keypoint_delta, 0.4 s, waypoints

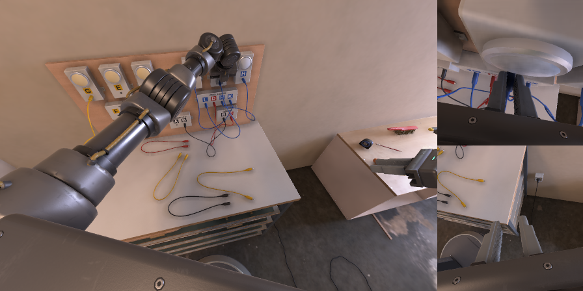R 473 411 268, -38 75 54, 81 -1 58, 25. L 4 394 724, -13 83 54, 98 0 22, 12. Base. Head 12 50. Camera 745, 0 76 64, 100 0 0

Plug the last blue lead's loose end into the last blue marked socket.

R499501504500500499500500499 L501505501488499499510499504 B500500500
